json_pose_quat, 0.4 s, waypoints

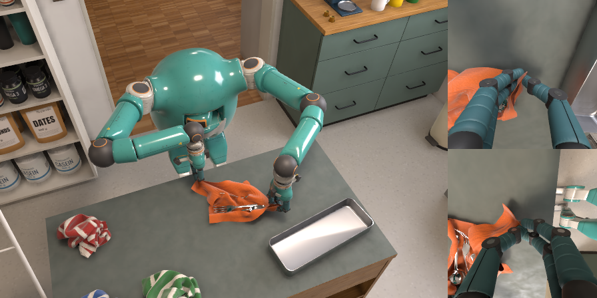R 391 -92 899, 9 1 -100, -100 -1 -9, 0, tips 0 1 144, 12 6 143, -12 1 146. L 606 136 904, -1 0 -100, 96 27 -1, 0, tips 0 5 145, 12 -5 148, -12 -9 149. Base. Camera 1274 -280 2101, -62 20 -76, 32 95 -1
{"right": {"position": [0.391, -0.092, 0.899], "rotation": [0.036, -0.710, 0.702, -0.029], "gripper": 0.000, "thumb": [0.000, 0.001, 0.144], "index": [0.012, 0.006, 0.143], "middle": [-0.012, 0.001, 0.146]}, "left": {"position": [0.606, 0.136, 0.904], "rotation": [0.004, -0.606, -0.795, 0.000], "gripper": 0.000, "thumb": [0.000, 0.005, 0.145], "index": [0.012, -0.005, 0.148], "middle": [-0.012, -0.009, 0.149]}, "base": [0.000, 0.000, 0.000]}

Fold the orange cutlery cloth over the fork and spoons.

{"right": {"position": [0.384, -0.098, 0.898], "rotation": [0.033, -0.711, 0.702, -0.029], "thumb": [0.000, 0.027, 0.125], "index": [0.012, -0.008, 0.135], "middle": [-0.012, -0.022, 0.133]}, "left": {"position": [0.608, 0.138, 0.905], "rotation": [0.003, -0.603, -0.797, -0.003], "thumb": [0.000, -0.025, 0.125], "index": [0.012, 0.021, 0.132], "middle": [-0.012, 0.021, 0.132]}}
